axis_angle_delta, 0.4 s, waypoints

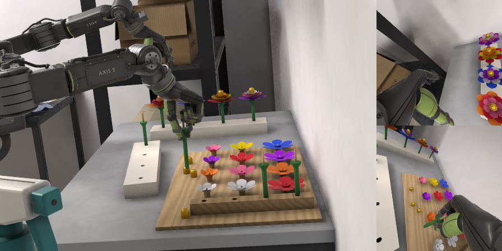R 346 -517 143, 0 -2 -100, 100 9 0, 0, tips 15 36 124, 16 56 126, 7 44 66, -10 41 59, -22 41 54. L 646 36 236, 0 0 -100, -100 0 0, 96, tips 15 12 123, 21 -106 124, 4 -106 125, -13 -107 122, -28 -104 102. Base. Camera -398 -1589 482, 56 79 -24, 80 -59 -10

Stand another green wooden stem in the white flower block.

right position: 2.0 14.2 0.0; rotation: 0.02 0.01 1.00 23.6; thumb: 0.1 0.7 -0.2; index: 0.1 -0.7 -0.2; middle: 0.0 0.0 0.1; ring: 0.0 0.0 0.0; little: 0.1 -0.1 0.1
left position: 0.0 0.0 0.0
